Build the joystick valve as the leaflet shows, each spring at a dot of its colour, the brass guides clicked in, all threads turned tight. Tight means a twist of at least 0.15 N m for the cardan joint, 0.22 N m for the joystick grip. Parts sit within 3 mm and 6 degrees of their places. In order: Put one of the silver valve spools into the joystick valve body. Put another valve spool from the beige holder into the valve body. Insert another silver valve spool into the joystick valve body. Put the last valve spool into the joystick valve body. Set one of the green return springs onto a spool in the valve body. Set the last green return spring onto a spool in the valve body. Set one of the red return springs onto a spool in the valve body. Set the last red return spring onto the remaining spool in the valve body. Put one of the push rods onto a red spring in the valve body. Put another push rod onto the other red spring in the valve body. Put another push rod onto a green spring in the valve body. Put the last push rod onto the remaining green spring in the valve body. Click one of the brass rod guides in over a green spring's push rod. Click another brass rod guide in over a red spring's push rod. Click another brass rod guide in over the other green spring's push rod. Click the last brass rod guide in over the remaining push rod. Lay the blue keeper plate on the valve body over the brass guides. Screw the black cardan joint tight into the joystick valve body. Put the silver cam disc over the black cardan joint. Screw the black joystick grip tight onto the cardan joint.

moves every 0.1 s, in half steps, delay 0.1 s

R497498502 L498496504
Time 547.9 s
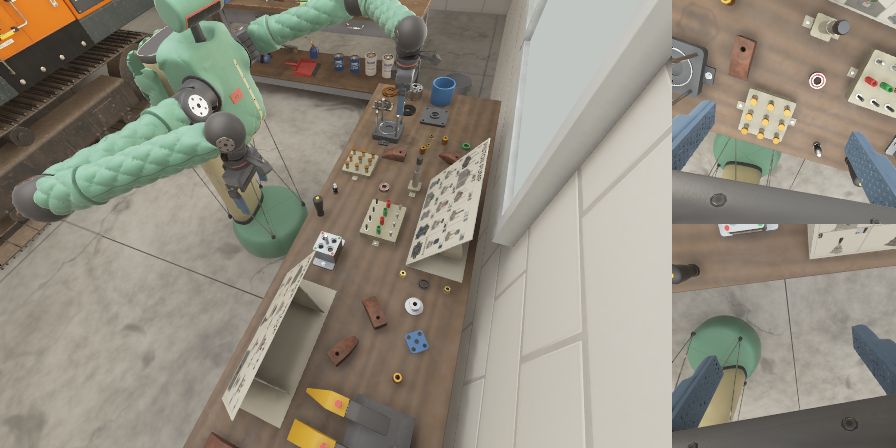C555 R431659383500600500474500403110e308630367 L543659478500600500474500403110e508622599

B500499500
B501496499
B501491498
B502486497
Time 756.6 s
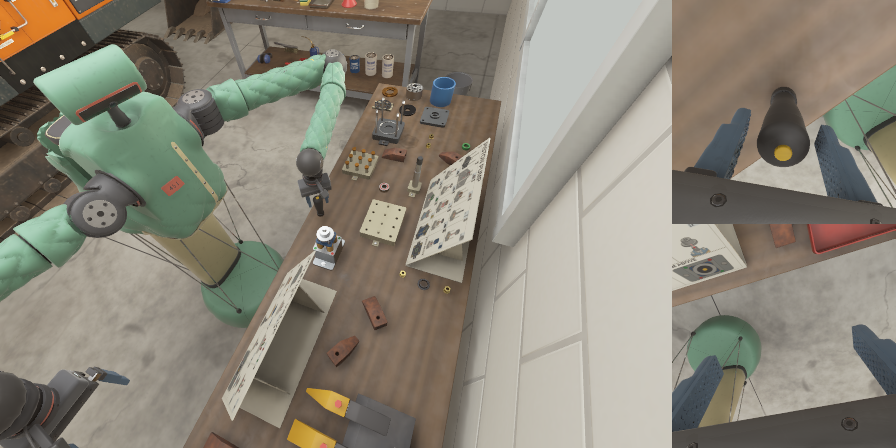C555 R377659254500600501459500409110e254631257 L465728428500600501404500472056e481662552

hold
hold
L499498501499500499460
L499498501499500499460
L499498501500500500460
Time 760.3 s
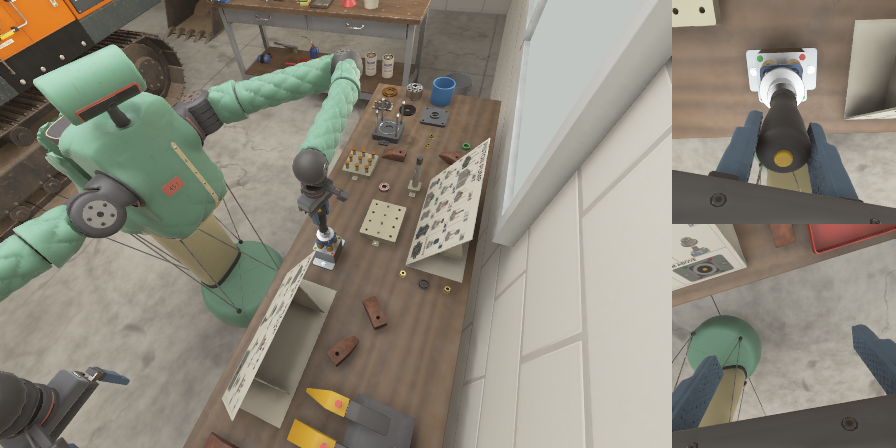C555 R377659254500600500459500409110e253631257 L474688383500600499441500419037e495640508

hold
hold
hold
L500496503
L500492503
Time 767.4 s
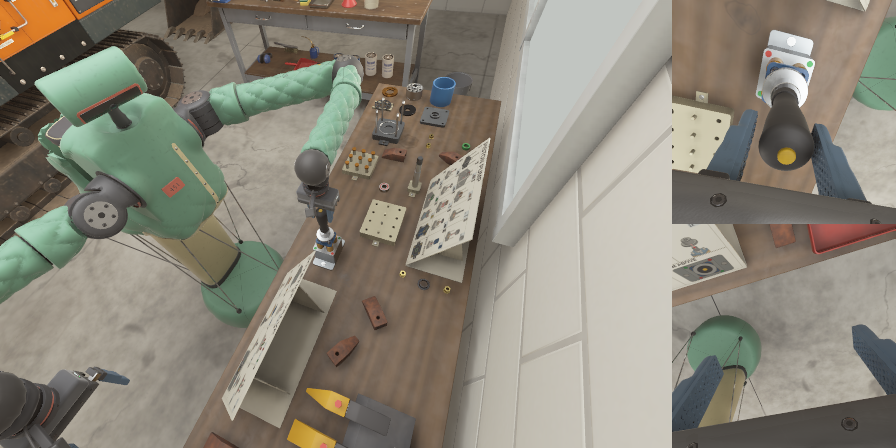C555 R377659254500600500459500409110e254632257 L475689383499600500403499526045e495645508

L500498503500388500500
L500498503500390500500e499482493
L500498503499390499500
L498496504499390499500
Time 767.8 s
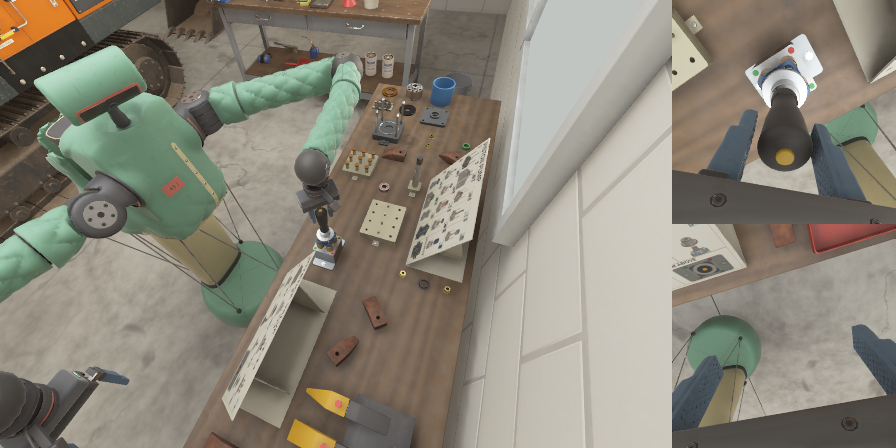C555 R377659254500600500459500409110e254631257 L475689383500600500413500451045e495642508

L498498504500390500500e499486493
L499498501500390500500
L499496501500388500500
L497498503500388500500e499484493
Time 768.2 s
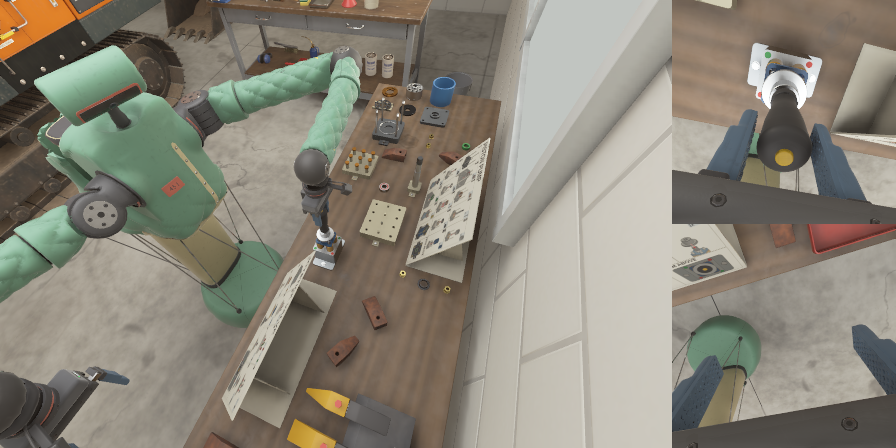C555 R377659254500600500459500409110e254631257 L475689383500600500472500404045e494638508

L498496504500388500500
L498496504500390500500
L500498503500410500500e499488493
L500498503499448499500
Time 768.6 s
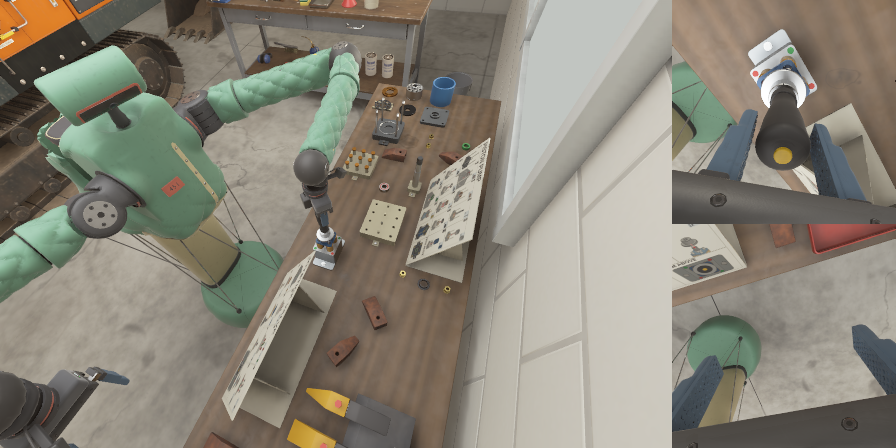C555 R377659254500600500459500409110e254631257 L474689383500600501548500412045e494634508

hold
hold
L500498503500500500483
hold
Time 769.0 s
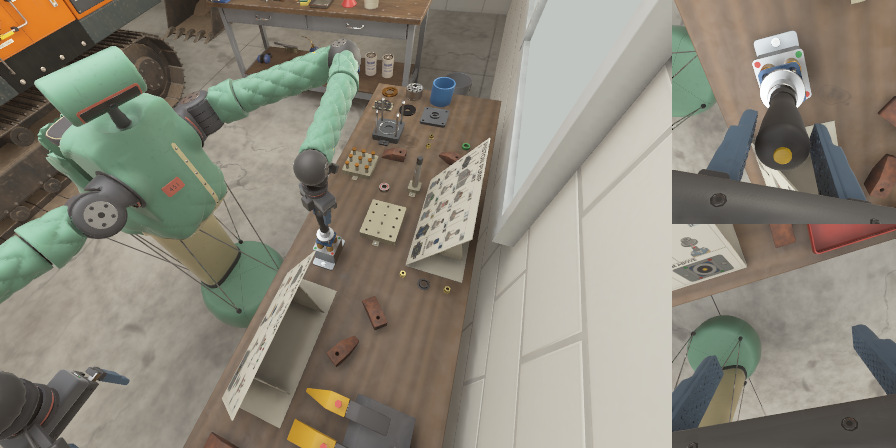C555 R377659254500600500459500409110e254632257 L475689383501600500567500425045e493633508

hold
hold
hold
hold
L499498501500546500500
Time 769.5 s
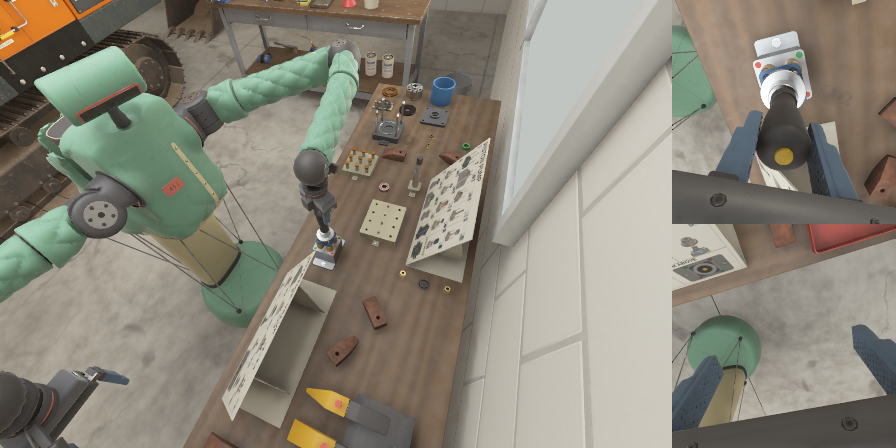C555 R377659254500600500459500409110e254632257 L474689383501600500567500426037e493633508

L499498501500592500500e506520492
L499498501499618501500
L499498501500620500500
L499498501500616500500e506524489
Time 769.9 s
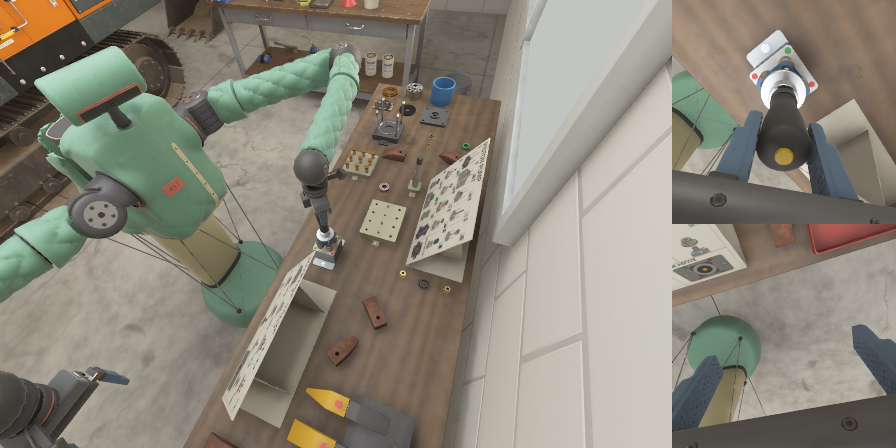C555 R377659254500600500459500409110e254632257 L475689383501600500522500402037e494635508

L500498503500616500500
L500498503500618500500e505520490
L500498503500618500500
L500498503500618500500
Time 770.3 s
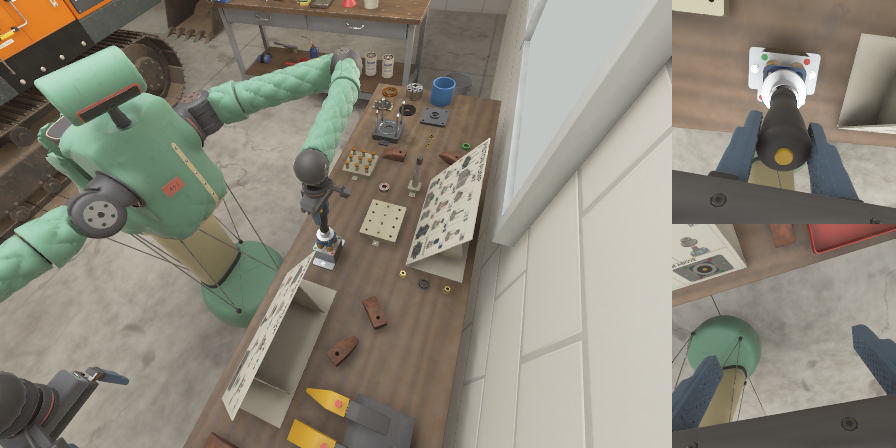C555 R377659254500600500459500409110e254632257 L474689383500600499444500417037e495640508

L500498503500616500500e505522487
L500498503500616500500
L500498503500616500500e503514486
L500498503500618500500
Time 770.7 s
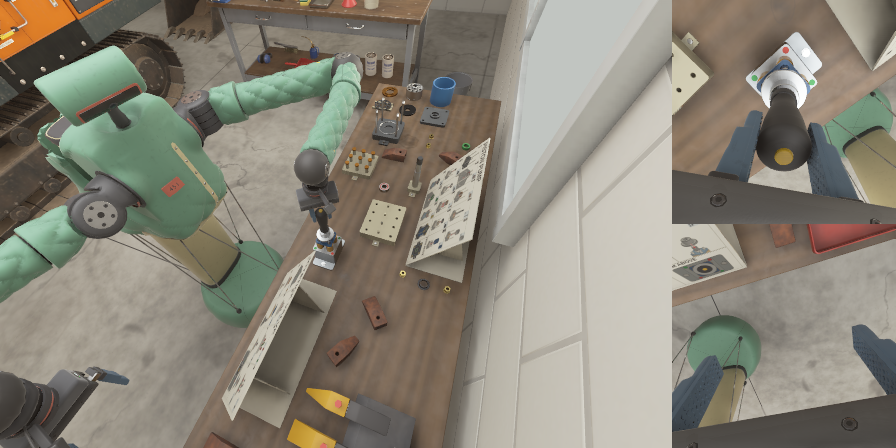C555 R377659254500600500459500409110e254632257 L474689383500600499401500484037e495644508

L500498503500618500500
L500498503500616500500e503518486
L500498503500616500500
L500498503500616500500
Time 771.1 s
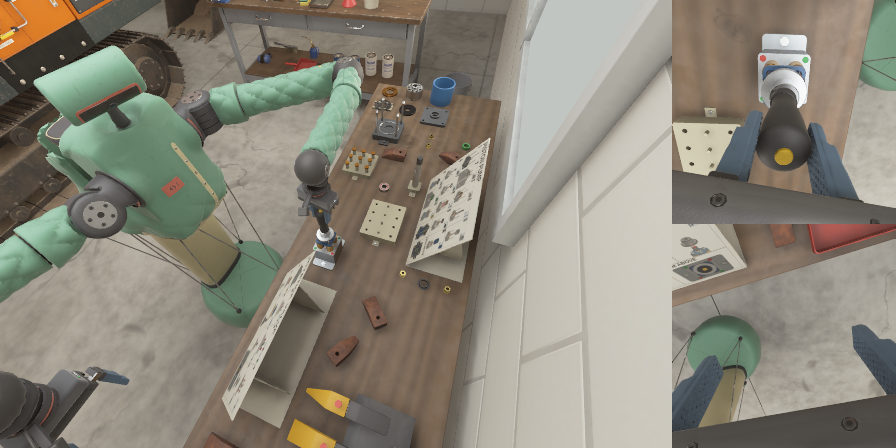C555 R377659254500600500459500409110e254632257 L474689383499600500416500554037e496647507

L500498503500614500500e503518486
L500498503500616500500
L500498503500618500500e503516489
L501498501500618500500
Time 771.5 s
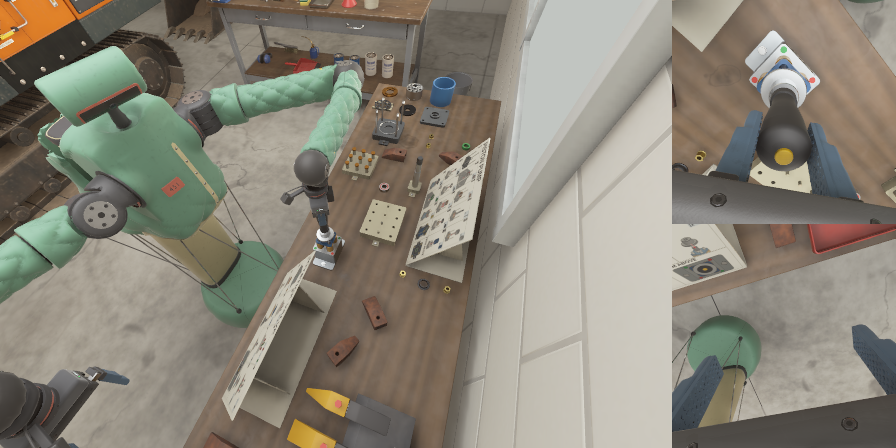C555 R377659254500600500459500409110e254632257 L474689383500600500491500600037e496650507

L501498501500618500500e503514492
L501498501500618500500
L501498501500616500500
L501498501500618500500e502514487
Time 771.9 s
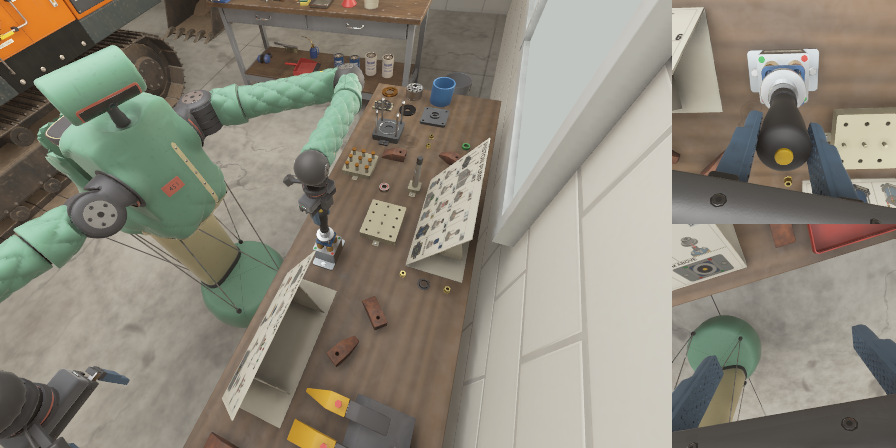C555 R377659254500600500459500409110e254631257 L474689383500600500567500575037e496653506

L501498501500608500500
L501498501500572500500
hold
L501498501500506500500
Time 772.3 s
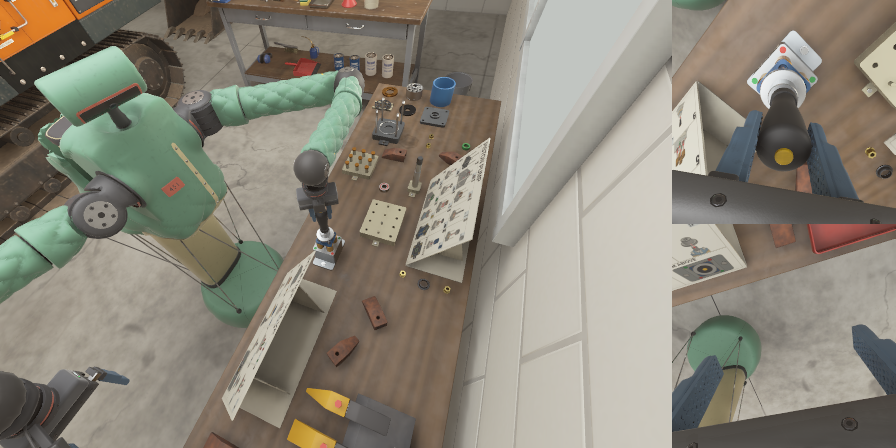C555 R377659254500600500459500409110e254632257 L474689384500600500599500513037e496655506

hold
hold
L500498503500500500500
hold
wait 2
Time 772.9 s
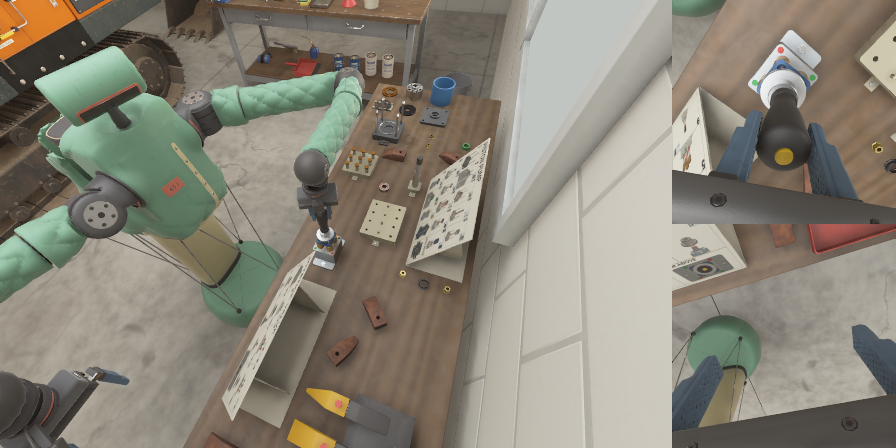C555 R377659254500600500459500409110e254632257 L474689384500600500600500509037e496655506

L498498504500500500500
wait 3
L500498503500500500510
L500498503500500500508
hold
hold
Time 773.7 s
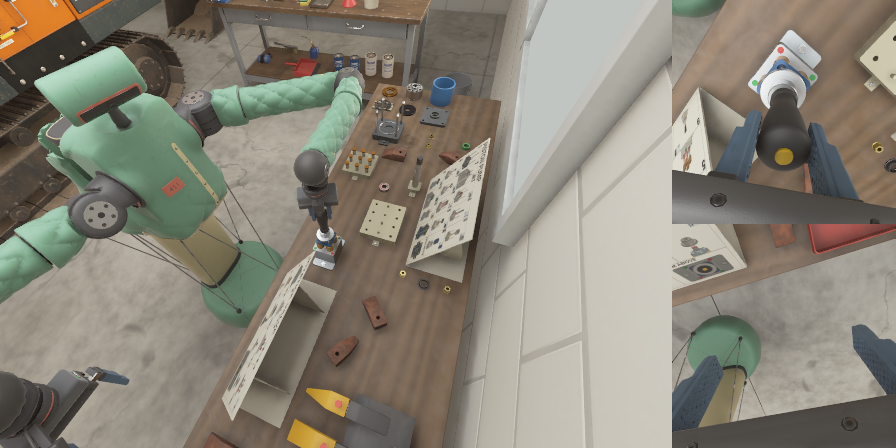C555 R377659254500600500459500409110e254632257 L474689384500600500600500509047e496655506

L497496503
L497496503500474500500
L499496501500436500500
L500498500500408500500e502496493
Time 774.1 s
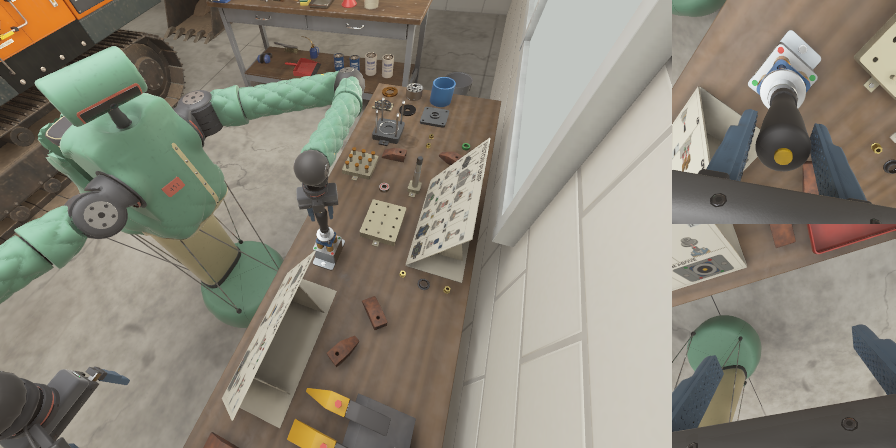C555 R377659254500600500459500409110e254632257 L474689384500600501599500514045e496655506

L500498500500396500500
L500496503500386500500e500488497
L498498504499384499500
L498496504499384499500
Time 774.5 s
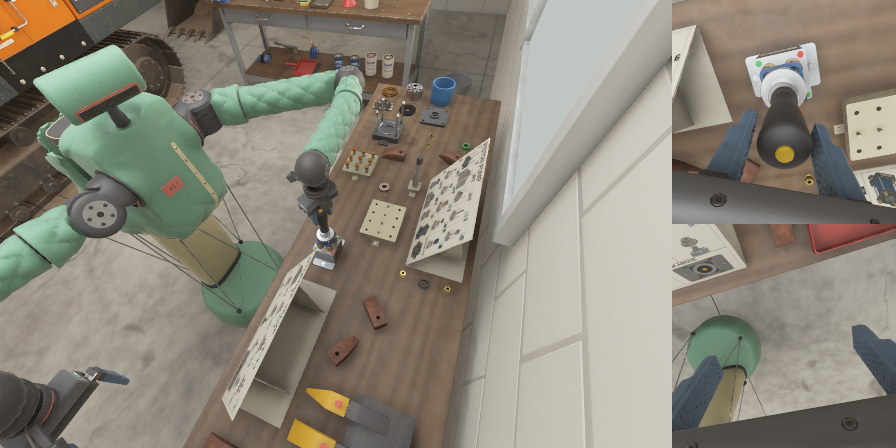C555 R377659254500600500459500409110e254631257 L475690383499600501565500576045e496653506

L499496501500384500500e500488492
L500498503500382500500
L500498503500382500500e500486497
L498498504500384500500
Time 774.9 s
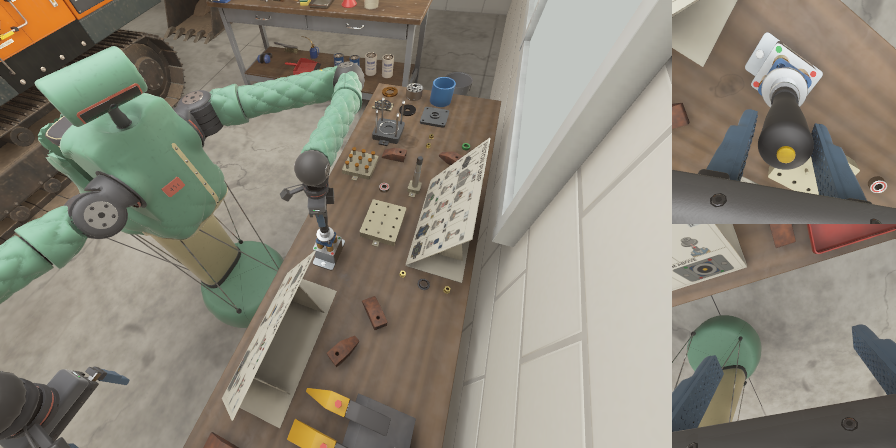C555 R377659254500600500459500409110e254632257 L475689383500600500489500599045e496650507

L497496503500386500500
L497496503500384500500e500488494
L500498503500384500500
L500496503500382500500e499482493
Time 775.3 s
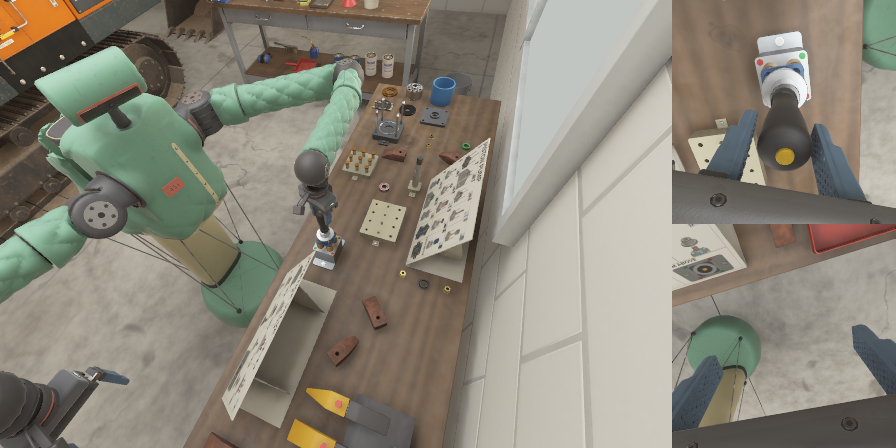C555 R377659254500600500459500409110e254632257 L474689383500600500420500560045e496648507

L500498503500382500500
L500496503500382500500
L498498504500386500500e499486493
L497498503500384500500
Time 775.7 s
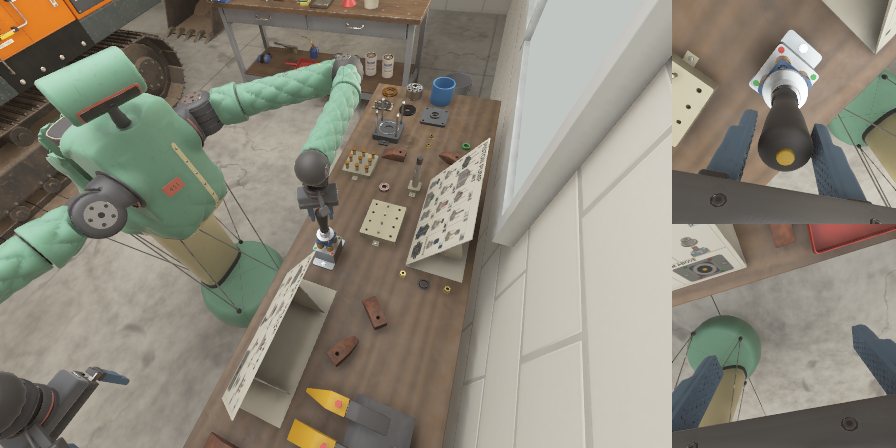C555 R377659254500600500459500409110e254632257 L475689383500600500402500482045e495644508

L497496503499384499500
L499498501500384500500e500488494
L500498503500384500500
L500496503500382500500e499482493
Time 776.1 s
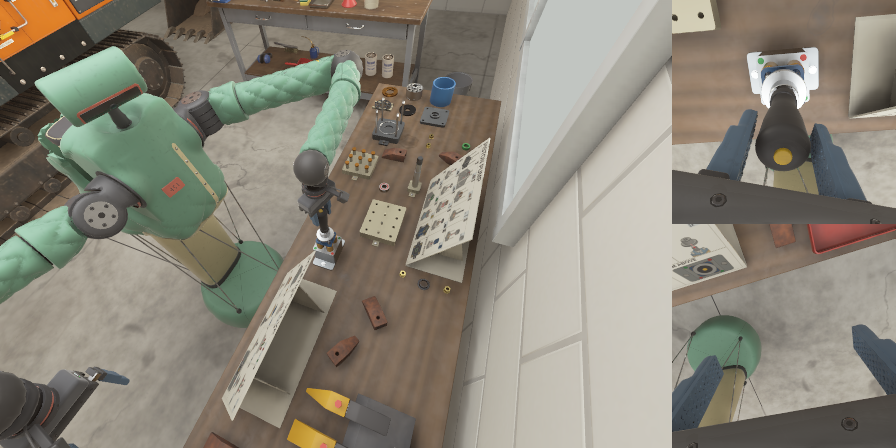C555 R377659254500600500459500409110e254632257 L474689383500600500445500416045e495641508

L498496504499382499500
L498496504499384499500e497482494
L498498504500384500500
L500498503500400500500
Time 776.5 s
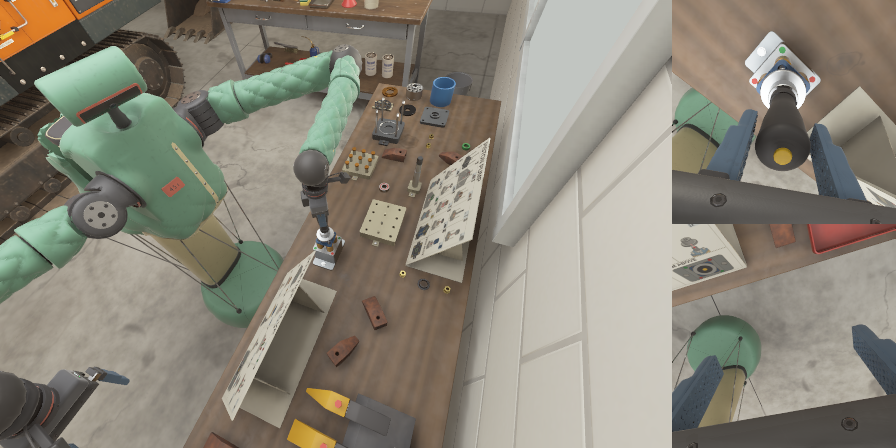C555 R377659254500600500459500409110e254632257 L475689383501600500525500403045e494636508

L499498501500438500500e500490492
hold
hold
L498498504500500500483
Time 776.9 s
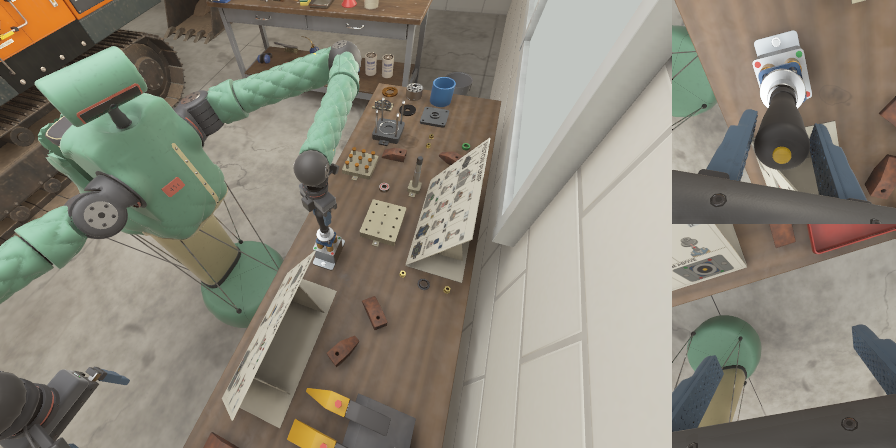C555 R377659254500600500459500409110e254632257 L475689383500600500567500425045e493633508

hold
hold
hold
hold
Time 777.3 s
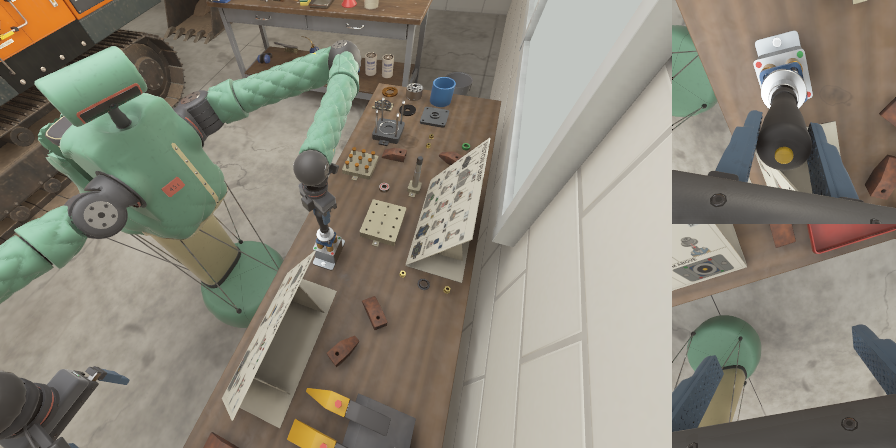C555 R377659254500600500459500409110e254632257 L474689383500600501567500426037e493634508

hold
L501498501499546499500
L501498501499592499500
L501498501499616501500e506524492
L501498501499616501500
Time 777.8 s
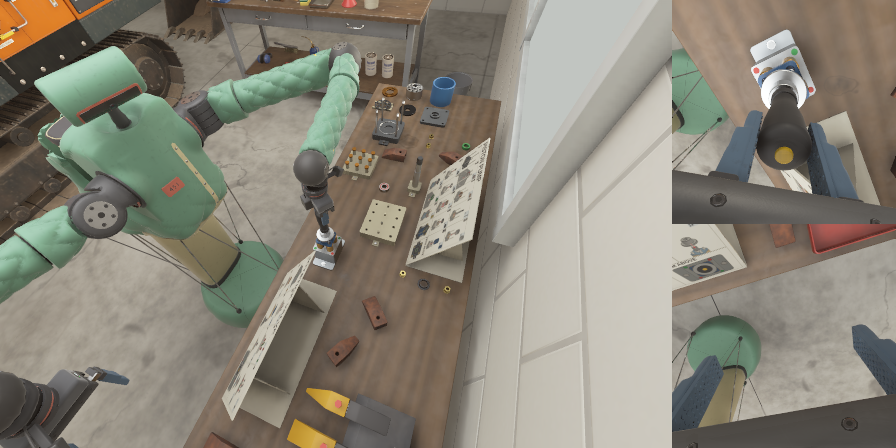C555 R377659254500600500459500409110e254632257 L474689383501600501541500409037e494636508

L501498501499616501500
L501498501500616500500e506526492
L501498501500618500500
L501498501500620500500e505520490
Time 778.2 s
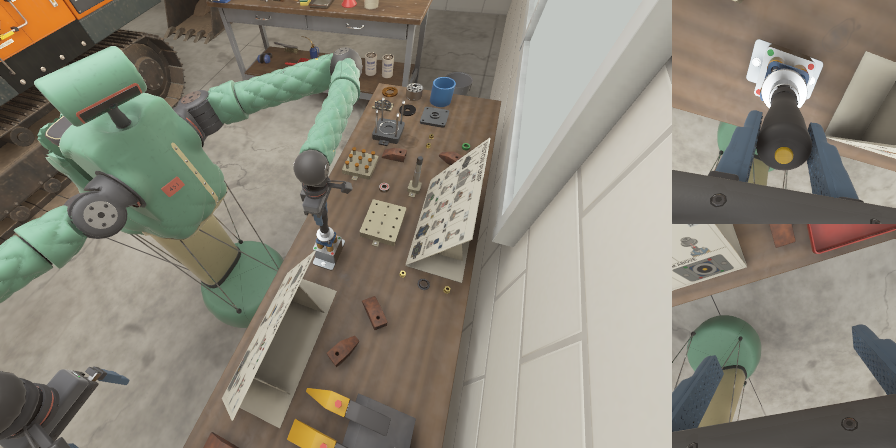C555 R377659254500600500459500409110e254632257 L474689383500600500463500407037e495640508

L501498501499618501500
L501498501500618500500e505518490
L500498503500616500500
L499498501500618500500
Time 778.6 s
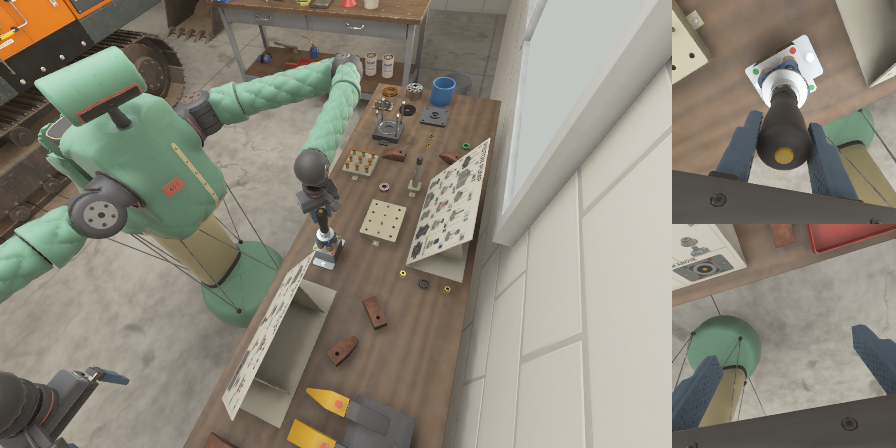C555 R377659254500600500459500409110e254632257 L474689383500600500407500464037e495643508

L499498501500618500500e505522490
L500498503500616500500
L500498503500616500500e503516492
L500498503500618500500
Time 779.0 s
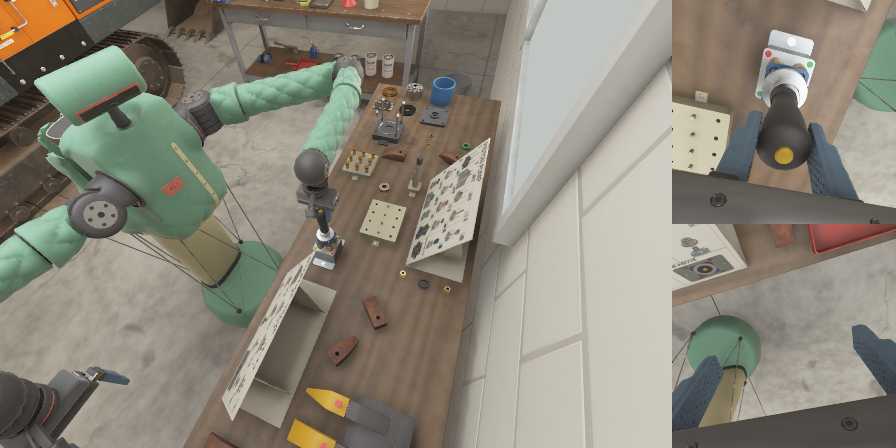C555 R377659254500600500459500409110e254632257 L474690383500600500410500544037e496647507

L499498501500616500500
L500498503501620501500e503518486
L500498503501616501500
L500498503501616501500
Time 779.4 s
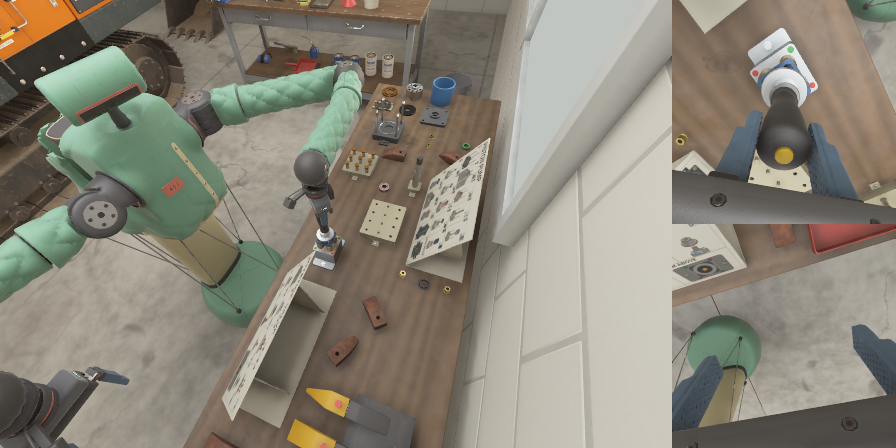C555 R377659254500600500459500409110e254632257 L474690383500600500471500596037e496650507

L500498503501618501500e503518489
L500498503501618501500
L500498503500616500500e502510487
L500498503500616500500
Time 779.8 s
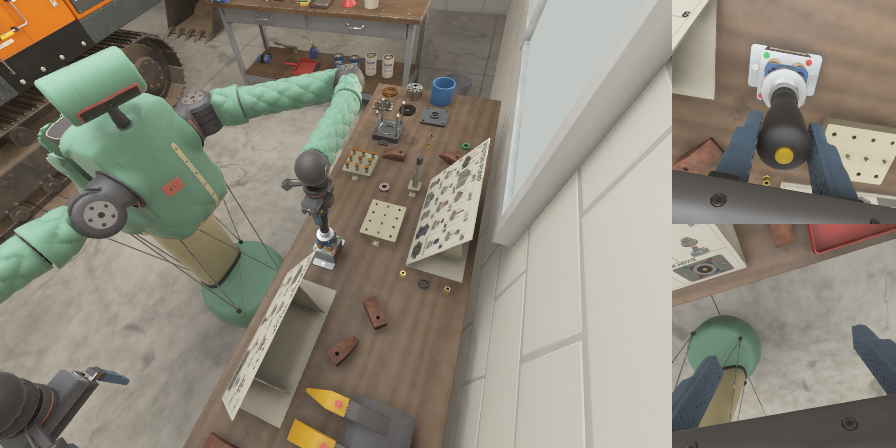C555 R377659254500600500459500409110e254632257 L474690383500600500551500586037e496653506

L500498503500616500500
L500498503500610500500e502514487
L500498503500570500500
L500498503500530500500
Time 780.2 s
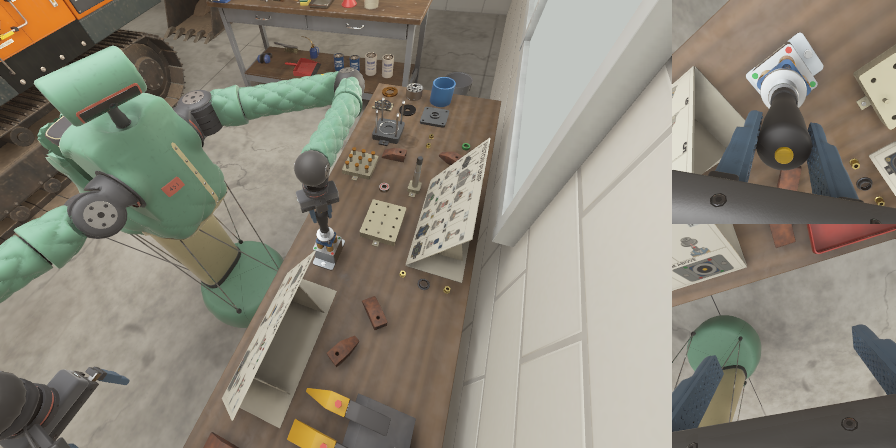C555 R377659254500600500459500409110e254632257 L474690383500600500595500532037e496655506

hold
hold
L500498503500500500510
L500498503500500500508
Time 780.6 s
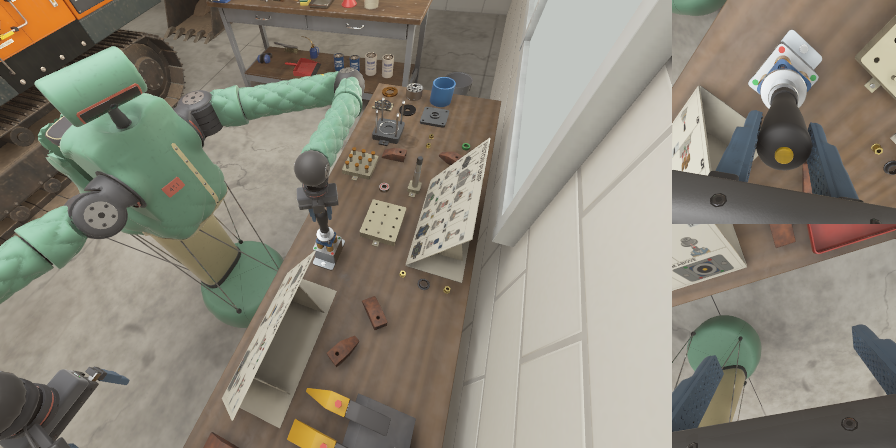C555 R377659254500600500459500409110e254632257 L474690383500600500599500511037e496655506

hold
hold
L499496501499492499500
L499496501499454499500
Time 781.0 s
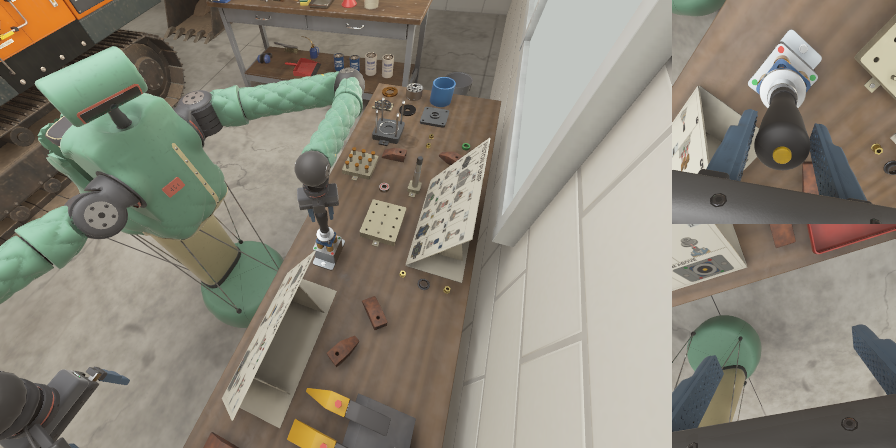C555 R377659254500600500459500409110e254632257 L475690383500600500599500511045e497656506

L497496503500412500500
L498498504500390500500e500490494
L500498503500386500500
L500496503500384500500
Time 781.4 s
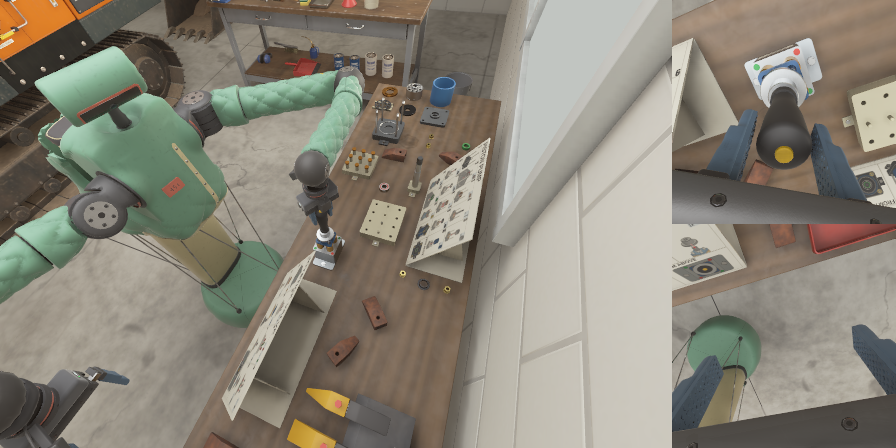C555 R377659254500600500459500409110e254632257 L475690383500600500576500565045e496654506

L498498504500382500500e500490494
L498498504500384500500
L497496503500386500500e500488494
L499498501500384500500
